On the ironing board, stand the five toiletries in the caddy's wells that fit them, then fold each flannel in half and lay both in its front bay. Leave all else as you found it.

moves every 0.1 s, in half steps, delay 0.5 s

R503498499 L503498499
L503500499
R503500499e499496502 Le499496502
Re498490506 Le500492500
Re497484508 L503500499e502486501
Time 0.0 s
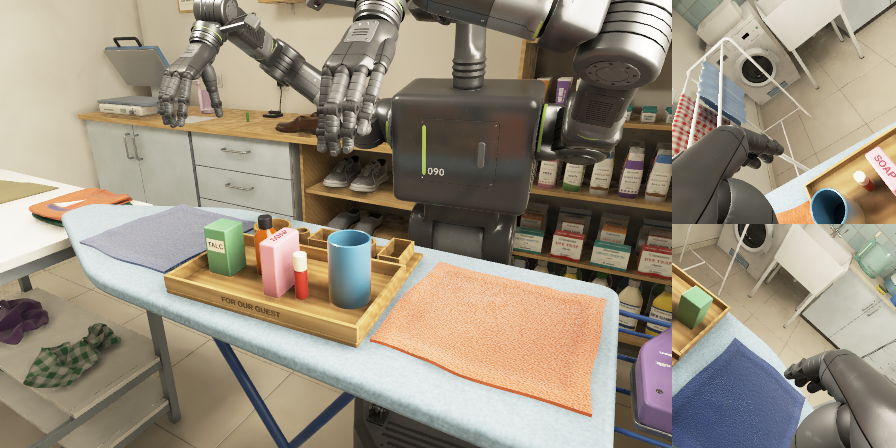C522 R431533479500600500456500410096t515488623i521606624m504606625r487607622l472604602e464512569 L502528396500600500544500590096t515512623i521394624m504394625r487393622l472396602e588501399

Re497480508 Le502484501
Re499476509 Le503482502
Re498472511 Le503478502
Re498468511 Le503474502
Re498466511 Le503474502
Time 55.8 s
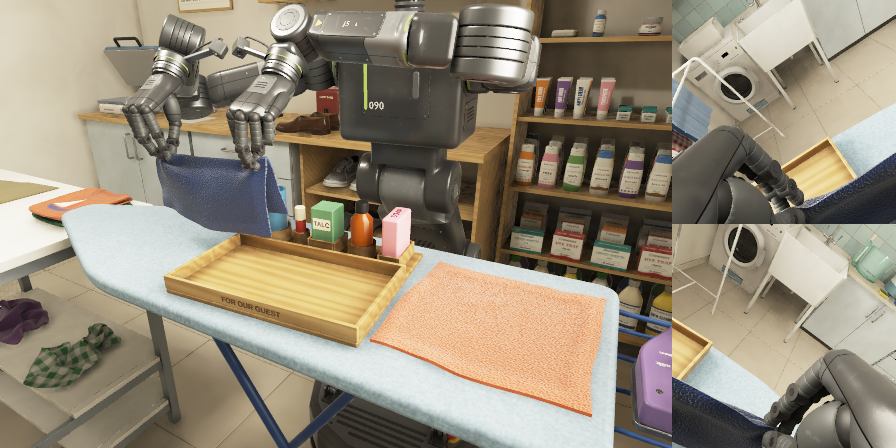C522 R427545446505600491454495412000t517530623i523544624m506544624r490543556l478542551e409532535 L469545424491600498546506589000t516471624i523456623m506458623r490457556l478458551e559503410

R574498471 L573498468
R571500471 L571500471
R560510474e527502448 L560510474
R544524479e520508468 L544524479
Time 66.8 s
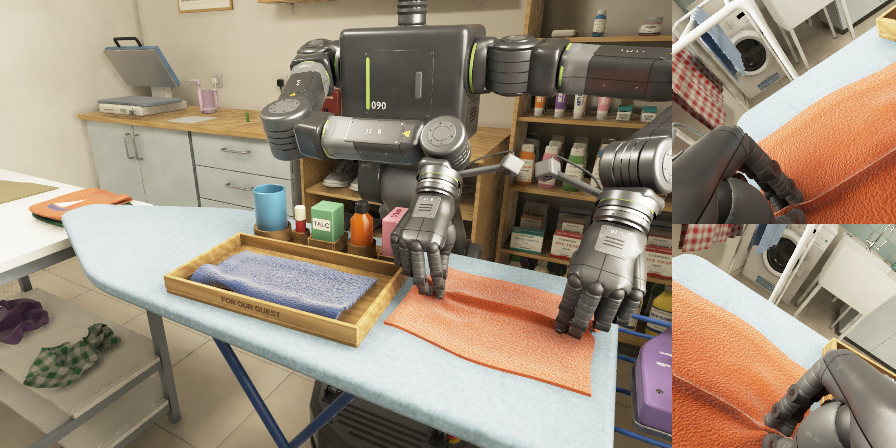C522 R533585393506599490447495416002t516527624i523545624m506544623r490540559l479540554e476538464 L570585370487599503553505584000t516471623i522456624m505457622r490460562l479460556e649517434

Rr500502499
R496504500 L500498500r500499499l500499499
R496492500 L500488500t503463483l500499499
R496476500e498482495 L497472501r499499499
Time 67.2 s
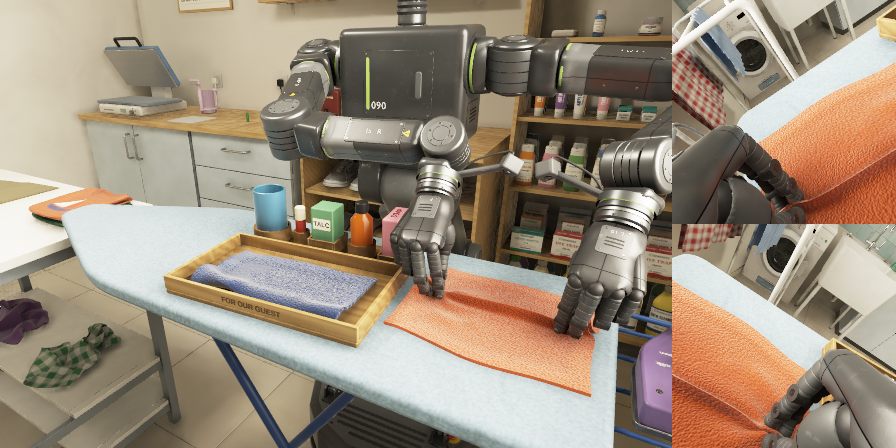C522 R533585393506599490447495416002t516527624i523545624m506543623r490541557l479541552e476538464 L570585370487599502553505584000t517470623i523456624m506458623r490460559l479460553e649517434

R495456502e498472492 L496454503500498500500r499499499
R494436503500498500500e491462492 L495434504498496499500
R490414506500496500500e485438489 L493414508498496499500
R488400505500496500500e482414487 L491400511500496500500
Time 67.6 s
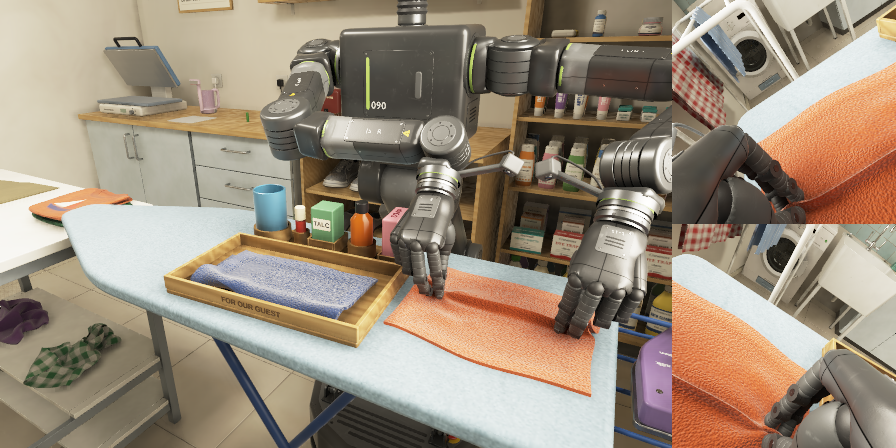C522 R532584393506599490447495416002t516527624i523545624m506543623r490543556l478542551e476537464 L570585370487599503553505584000t517470624i523455624m506457623r490458557l478459551e649517435

R486394504500494500500e483402490 L491394511500494500500
R486396504500494500500e484400496 L491396511500494500500
R487400502500494500500e491410500 L492400509500496500500
R491418504e493422505 L492416509500496500500
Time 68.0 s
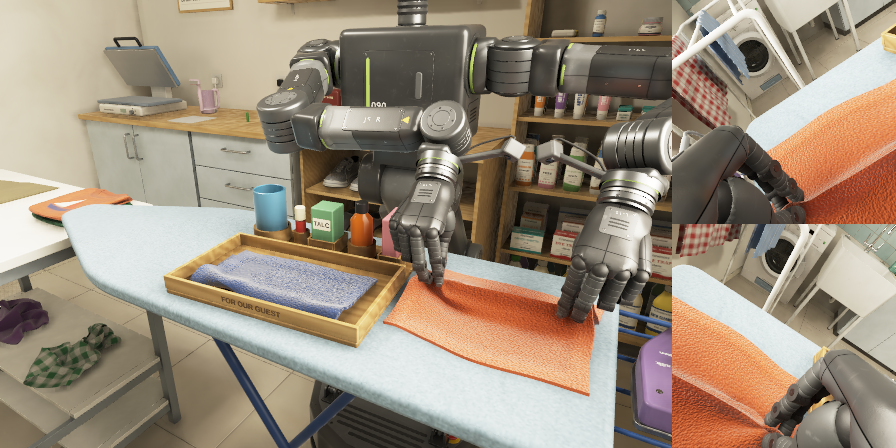C522 R532575393506599490447495415002t516528624i523545624m506544624r490543556l478542551e474530462 L570575370487599502552505585000t517469624i524455624m506457623r490457556l478458551e651515436

R494440503e496440507 L494440506
R494466503500498500500 L495466504
R496484503 L498484503
hold
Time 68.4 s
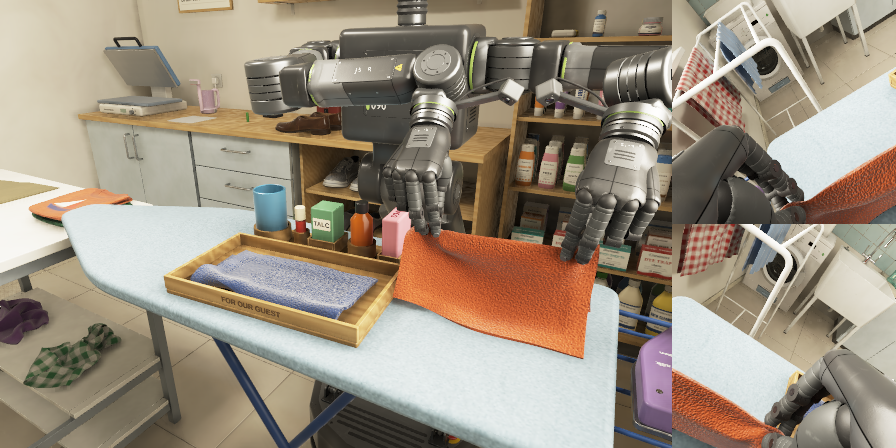C522 R529555393506599490450494413002t516528624i523545624m506544624r490543556l478542551e470511461 L568555371487599501549505587000t517469624i524455624m506457623r490457556l478458551e651513437

R499498502
hold
hold
hold
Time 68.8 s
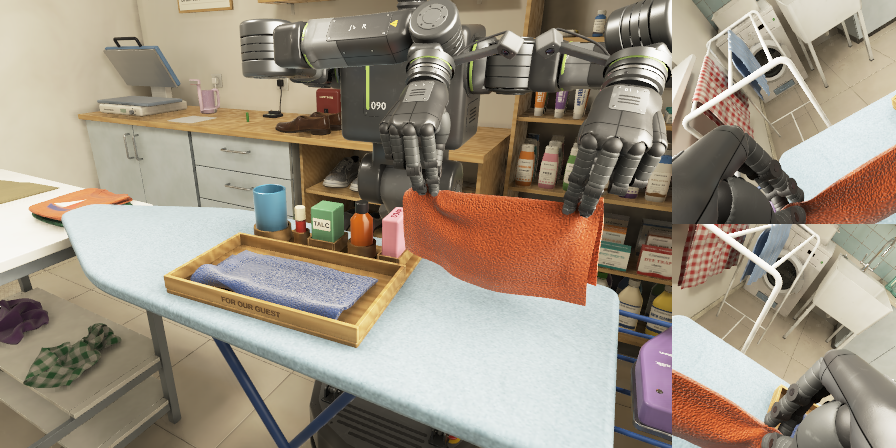C522 R528545394506599490452495413002t516528624i523545624m506544624r490543556l478542551e469503462 L567545372487599501547505588000t517469624i524455624m506457623r490457556l478458551e650511436

hold
L499498502
hold
hold
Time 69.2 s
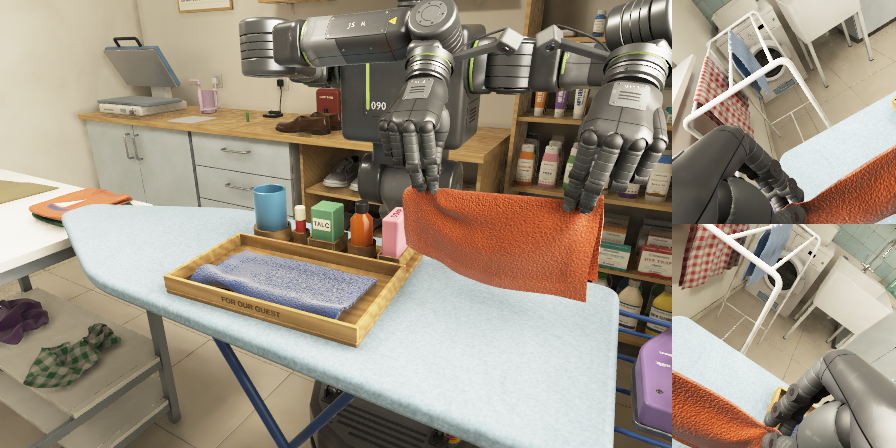C522 R528544393506599490452495412002t516528624i523545624m506544624r490543556l478542551e469503462 L567544372487599501547505588000t517469624i524455624m506457623r490457556l478458551e650511436

hold
hold
hold
hold
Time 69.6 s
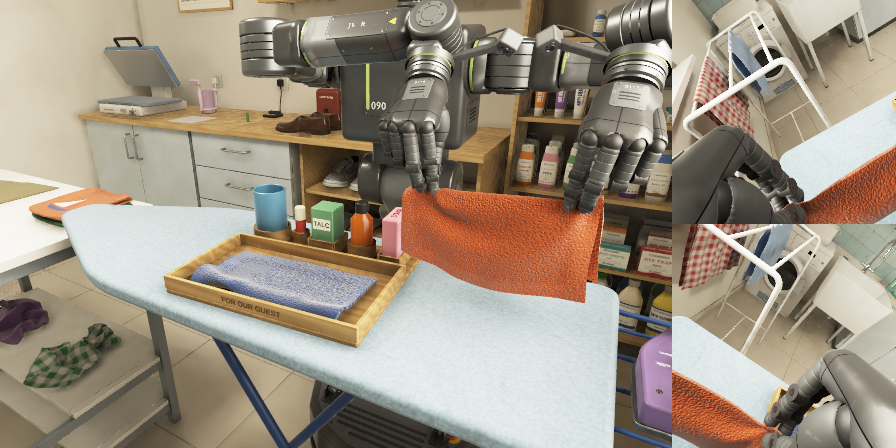C522 R528545393506599490452495412002t516528624i523545624m506544624r490543556l478542551e469503462 L567545372487599501547505588000t517469624i524455624m506457623r490457556l478458551e650511436

hold
hold
hold
hold
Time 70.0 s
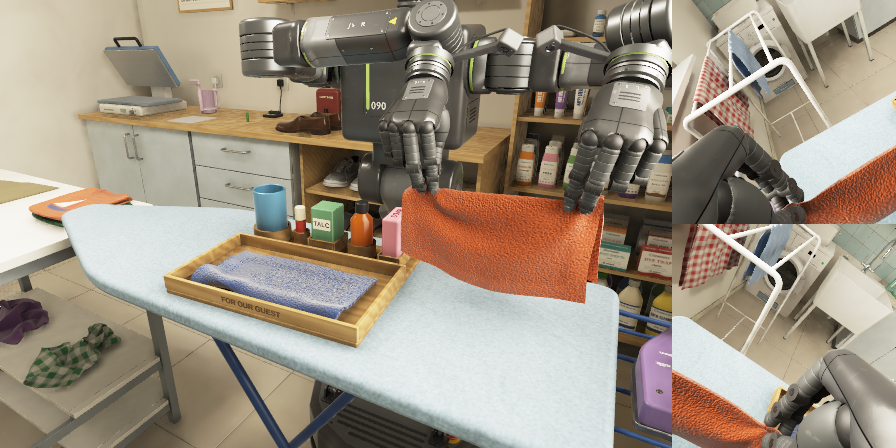C522 R528545393506599490452495412002t516528624i523545624m506544624r490543556l478542551e469503462 L567545372487599501547505588000t517469624i524455624m506457623r490457556l478458551e650511436

hold
hold
hold
hold
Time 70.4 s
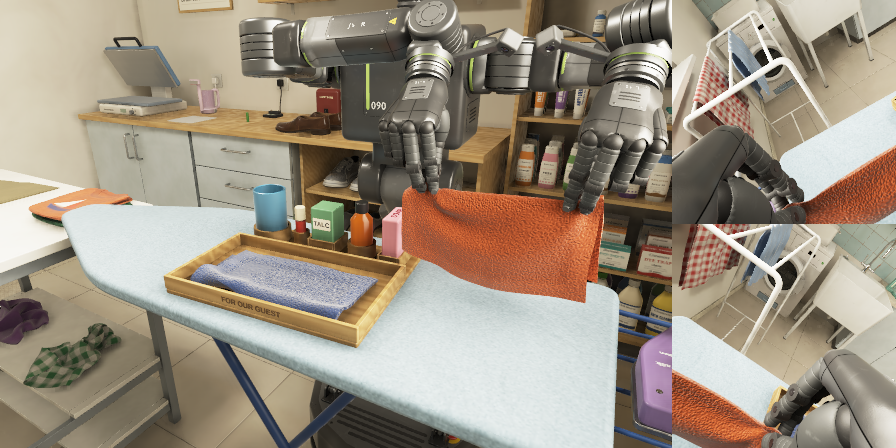C522 R528545393506599490452495412002t516528624i523545624m506544624r490543556l478542551e469503462 L567545372487599501547505588000t517469624i524455624m506457623r490457556l478458551e650511436

hold
hold
hold
hold
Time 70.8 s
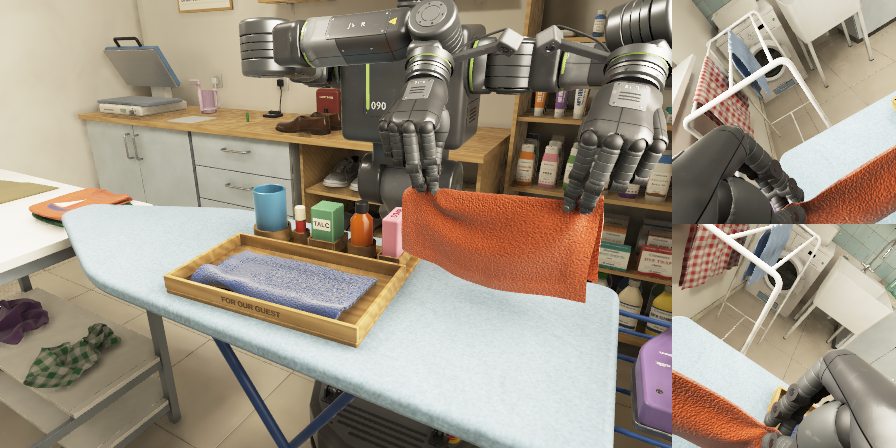C522 R528545393506599490452495412002t516528624i523545624m506544624r490543556l478542551e469503462 L567545372487599501547505588000t517469624i524455624m506457623r490457556l478458551e650511436

R488498509 L488498509
R471498518 L471498518500498500500
R443498532 L445496533
R418498543500498500500 L419496546500498500500
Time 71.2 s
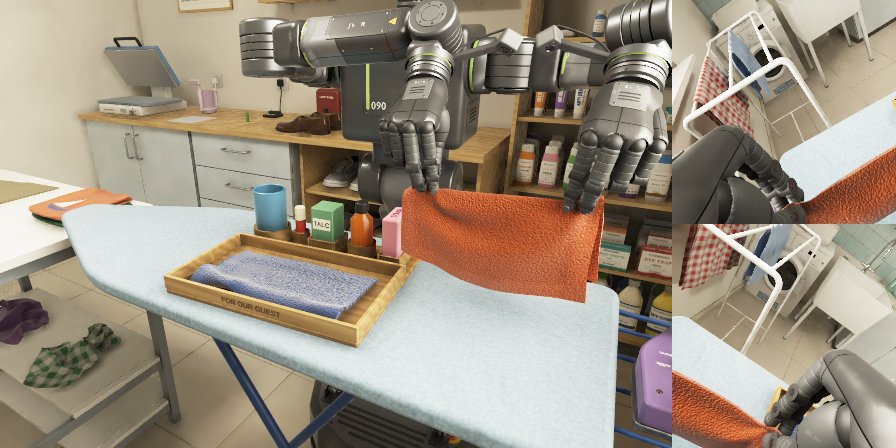C522 R528545393506599490452495412002t516528624i523545624m506544624r490543556l478542551e469503462 L567545372487599501547505588000t517469624i524455624m506457623r490457556l478458551e650511436

R400498551e403502542 L402496555
R392498556501498498500e396500554 L395498560500498500500
R391498558501498498500e398500562 L394498562500496500500e429484442
R393498559502496501500 L394498562
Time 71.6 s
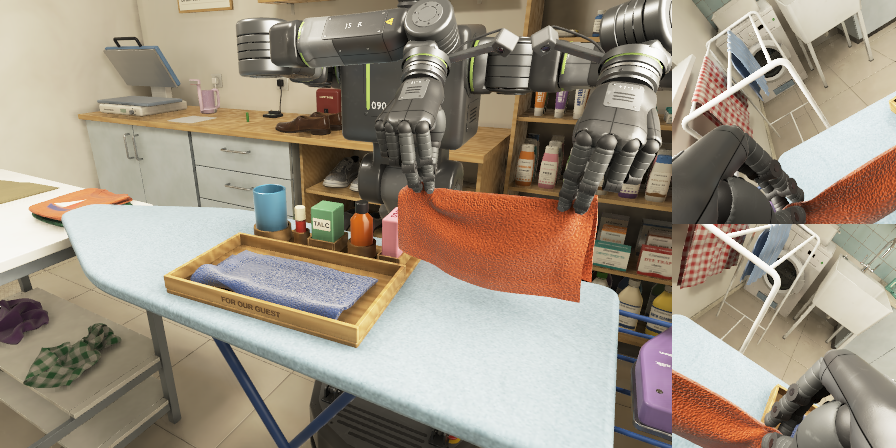C522 R525545395506599490452494412002t516528624i523545624m506544624r490543556l478542551e462503464 L564545374486599501547505588000t517469624i524455624m506457623r490457556l478458551e648511433

R400496559 L399496560
R406498557 L407498560500498500500
R417498554 L418498555
R428498551e442502571 L428498551
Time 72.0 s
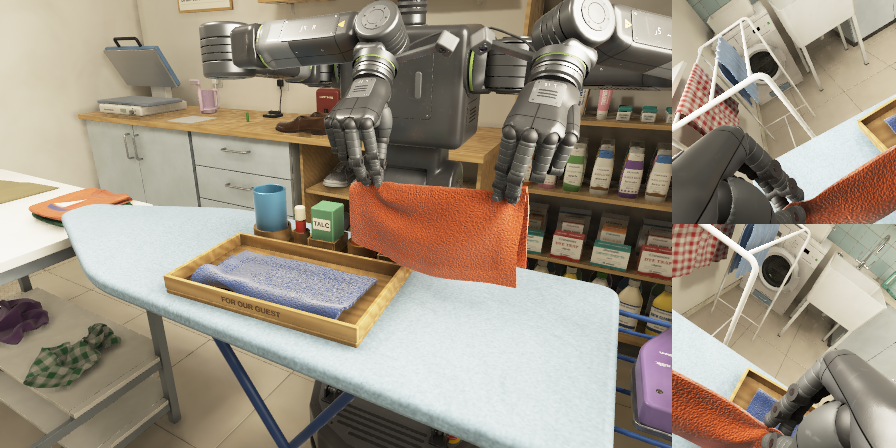C522 R505545405507599490453495412002t516528624i523545624m506544624r490543556l478542551e442504474 L545545385486599501546505589000t517469624i524455624m506457623r490457556l478458551e637510422

R435498550e449498570 L435498550
R438498550500500500500 L438498550
R441504547 L441504547e426490481
R449512538 L449512538e436492487
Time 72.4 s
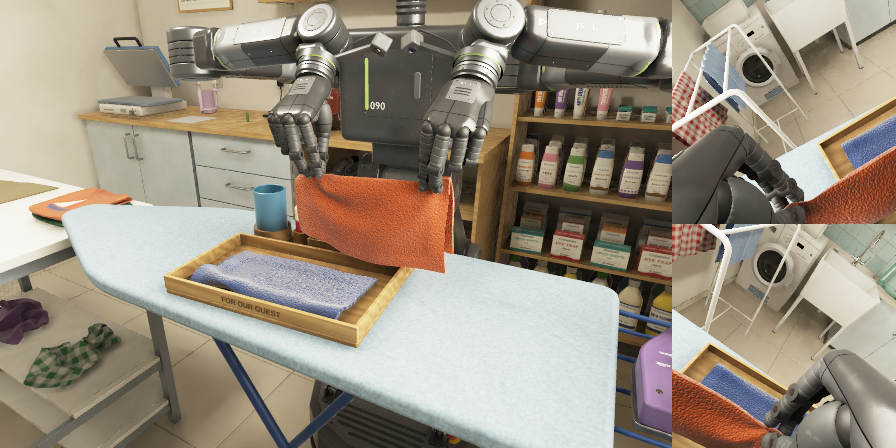C522 R485545416507599490454495411002t517528624i523545624m506544624r490543556l478542551e426506489 L525545396487599501544505590000t517469624i524455624m506457623r490457556l478458551e619508412

R463530513 L463528513
R477542487 L477540487
R484550471 L485552469
R485546462 L487548463
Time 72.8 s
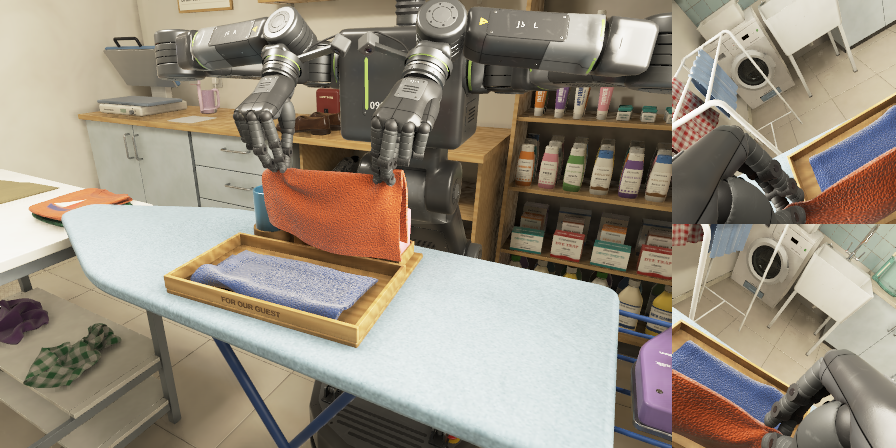C522 R472545426507599490454495411002t517528624i523545624m506544624r490543556l478542551e416506503 L512545406487599501544505590000t517469624i524455624m506457623r490457556l478458551e604506407

R481542460 L483544461
R480540459 L480540459
R477540459e508516486 L478538458
R478540458 L480538459
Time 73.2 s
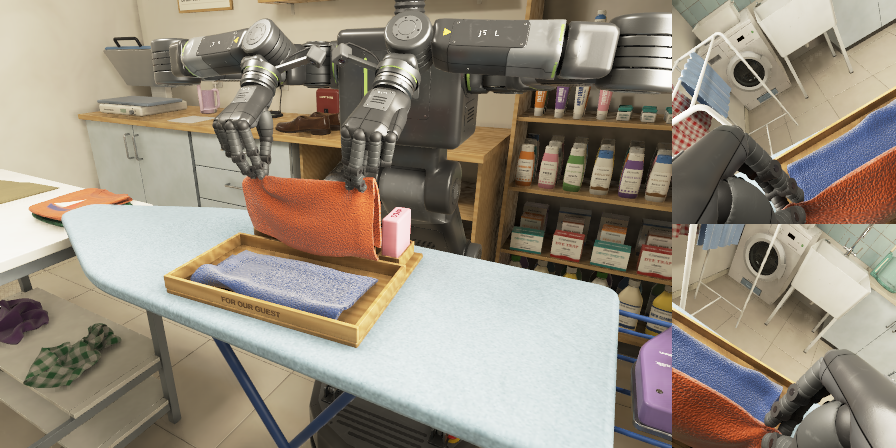C522 R465552427507599491454495411002t517528624i523545624m506544624r490543556l478542551e414511507 L504551407487599501544505590000t517469624i524455624m506457623r490457556l478458551e598509406

R480540459 L480540459
R480544461 L481544460
R480544461 L480544461e482518499
R481544464 L483544465
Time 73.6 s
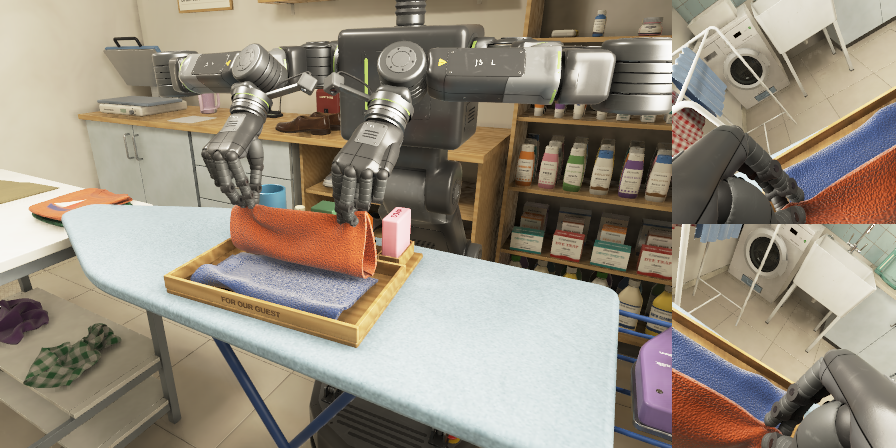C522 R461560419507599491454495411002t517528624i523545624m506544624r490543556l478542551e415516504 L501560398487599501544505590000t517469624i524455624m506457623r490457556l478458551e596514405

R486538472 L487536470
R491528479t503540483 L489528478t502464484
R494514490t502532489i497493496m499494495r500499502l500499501 L495516488t501472490i497507496m499505495r500501502l500501501
R497506496t500513497i501510502m500511500r500499504l501498505 L498506495t499490498i500492501m500488501r500501503l501501503
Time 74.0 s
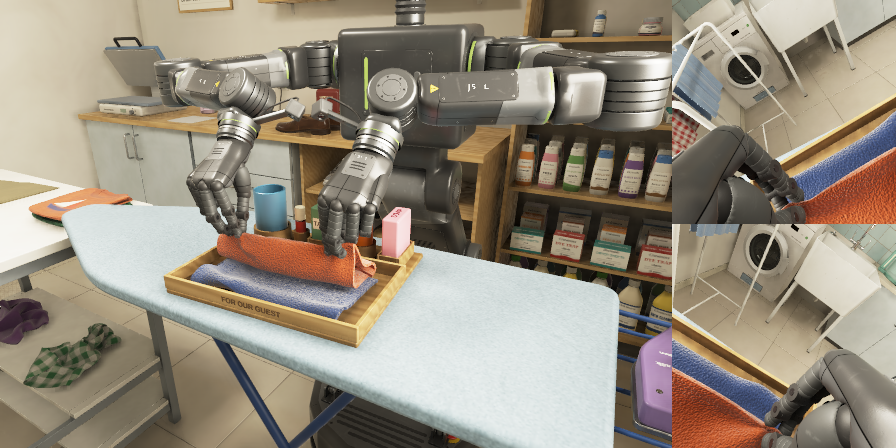C522 R456569410507599491454495411002t517528624i523545624m506544624r490543556l478542551e418520501 L496569390487599501544505590000t517469624i524455624m506457623r490457556l478458551e592518405

Rt498499500i502518502m500517501r500498508 Lt498503501i501482502m500481502r500502508l501503506
Rt498495500i501518500m500520501l501499506 Lt497508501i500480502m500480502r500501505l501502507
Rt498491501i500514499m500516501r500499505 Lt497510501i499484499m500483501
Rt499493500i500506499m500507500l500500502 Lt499505500i499494499m500493500r500500502l500500502
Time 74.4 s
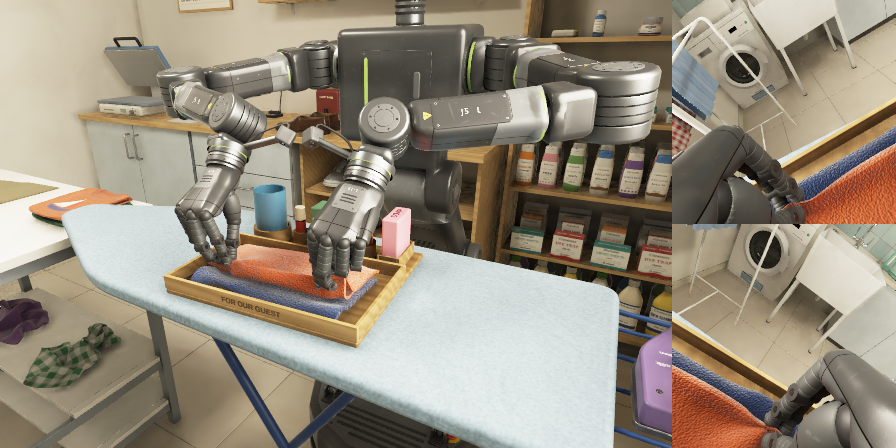C522 R454577404507599491454495411002t517528624i523546624m506544624r490543556l478542551e419524498 L493577384487599501544505590000t517469624i524455624m506457623r490457556l478458551e590521405

Rt499495500i500501500m500501500l500500501 Lt500501500i499500499l500500501
Lm500501500r500500502
Lm500501500r500500502
R502496501t500499500 L503496502
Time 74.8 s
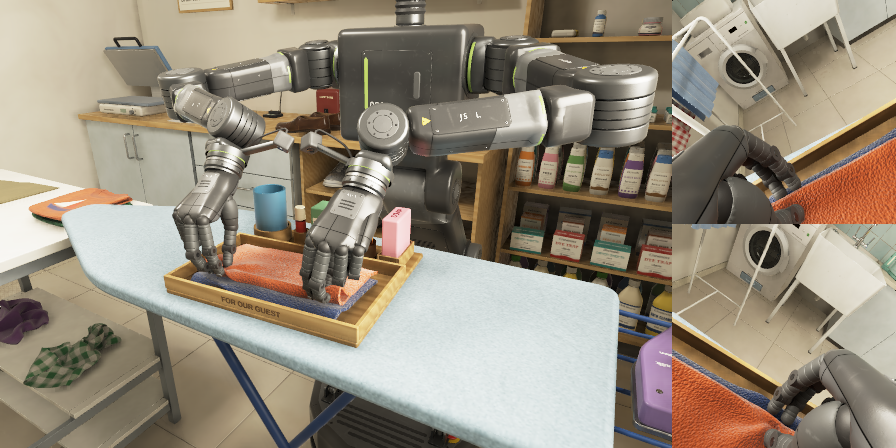C522 R453577404507599491454495411021t515529624i524565626m506564625r490540564l479539558e419524498 L493577383487599501544505590021t516472624i525435626m506436625r490460563l479461558e590522405

Rt500501500
hold
Rt500502500
hold
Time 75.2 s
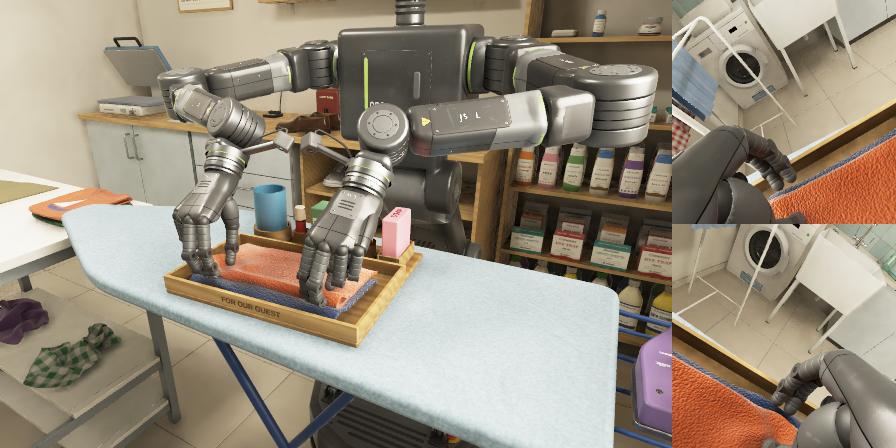C522 R453577404507599491454495411030t514524624i524568625m506568625r490540566l479539559e420524498 L493577383487599501544505590027t515474624i524433625m506432625r490460565l478461559e590522405

Rt501502500
hold
R501492503 L501492503
R501482503 L501482503
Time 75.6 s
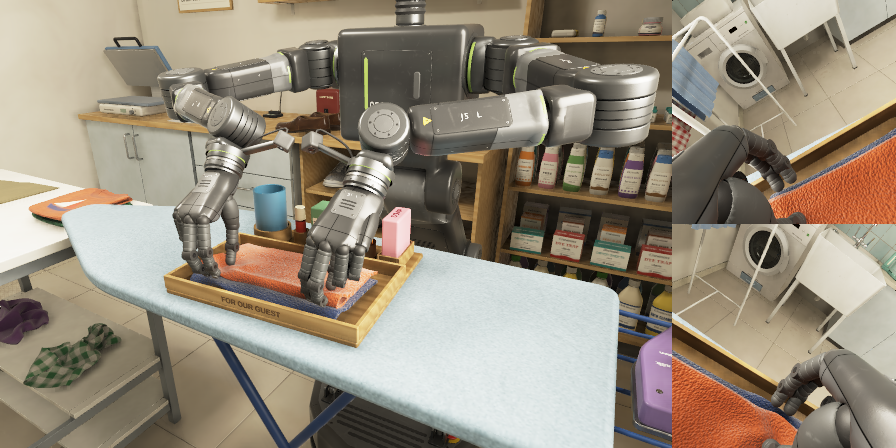C522 R454577404507599491454495411029t514524624i524568625m506568625r490540566l479539559e420524498 L494577383487599501544505590027t515474624i523433625m506432625r490460566l478461559e590521405

R501466503e497480501 L502466501
R501450503e496468500 L502450501
R499436513 L509436508498500499500
R501432531503500504500 L523434520498500495500e514460499
R504428550503500506500 L538428535496500491500
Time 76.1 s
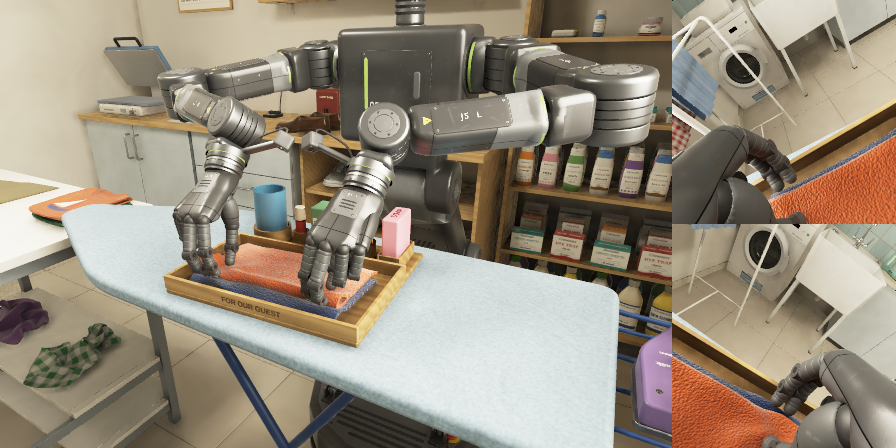C522 R454577404507599491454495411027t515526624i524568625m506568625r490540566l479539559e419523498 L493576384487599501544505590027t515474624i523433625m506432625r490460566l478461559e590521405

R506428567504498509500 L550428546495500488500
R506432575506498510500 L554432551495500488500
R504438571507500508500 L553438548497500489500
R504450558506500506500 L543452538498502492500
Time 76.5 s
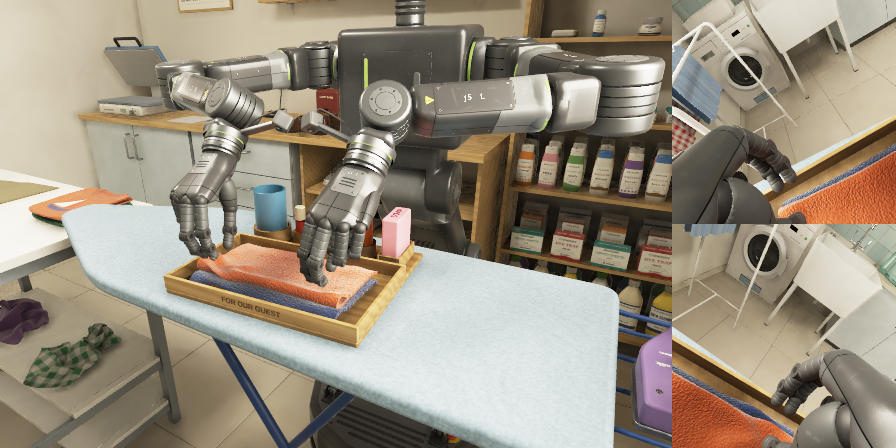C522 R453567405507599491454495411027t515526624i524568625m506568625r490540566l479539559e418517500 L495567384487599500544505590027t515474624i523433625m506432625r490460566l478461559e592515405

R502466538504500505500 L529468526498502495500
R502482522 L516482516498500495500
L508490507
hold
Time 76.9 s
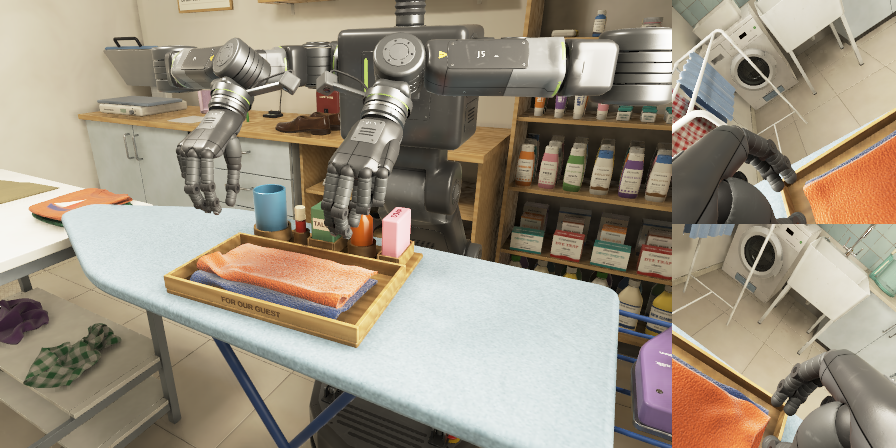C522 R454553418501600494455494411027t515526624i524568625m506568625r490540566l479539559e414509506 L504553393494600497544505590027t515474624i523433625m506432625r490460566l478461559e598507406

hold
hold
hold
hold
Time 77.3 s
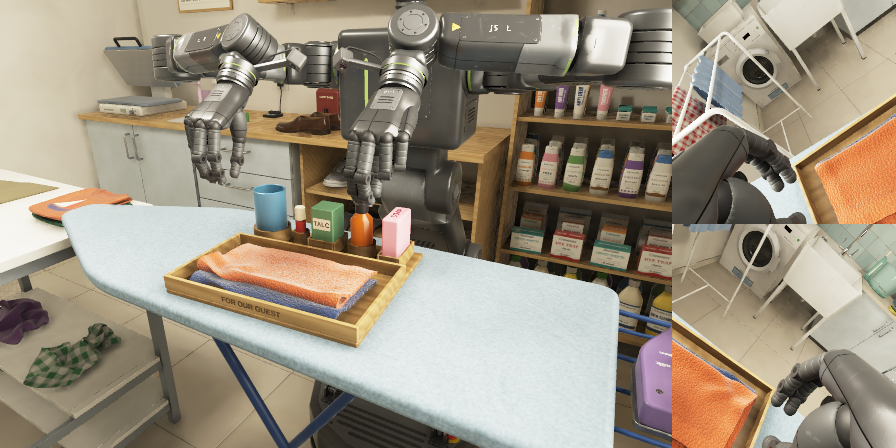C522 R454547425498600496455495411026t515526624i524568625m506568625r490540566l479539559e413507509 L510547397498600495545505589027t515474624i523433625m506432625r490460566l478461559e600505406

hold
hold
hold
hold
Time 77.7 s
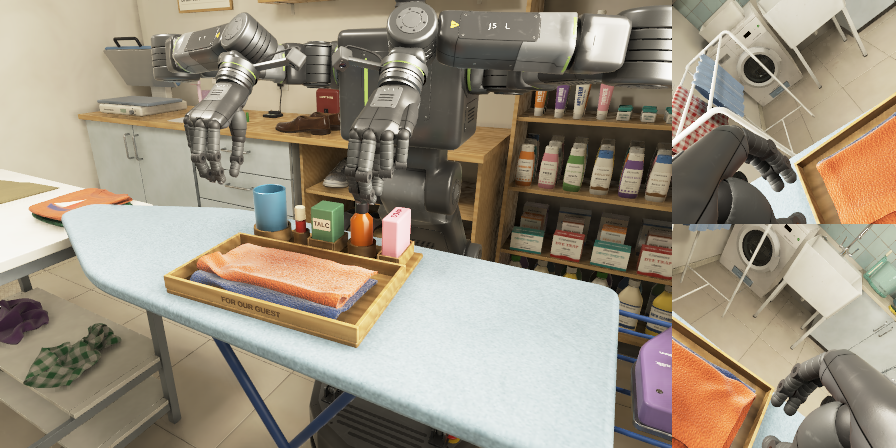C522 R454547425498600496455495411026t515526624i524568625m506568625r490540566l479539559e413507509 L510547397499600496545505589027t515474624i523433625m506432625r490460566l478461559e600505406

hold
hold
hold
hold
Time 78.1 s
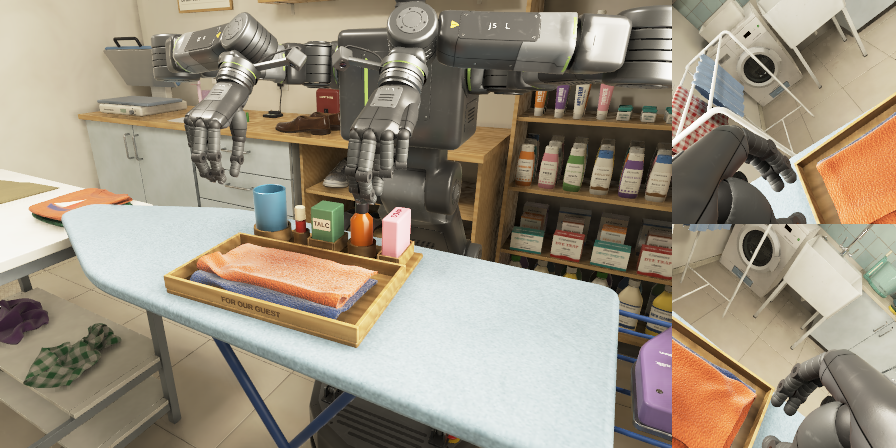C522 R454547425498600496455495411026t515526624i524568625m506568625r490540566l479539559e413507509 L510547397499600496545505589027t515474624i523433625m506432625r490460566l478461559e600505406

done
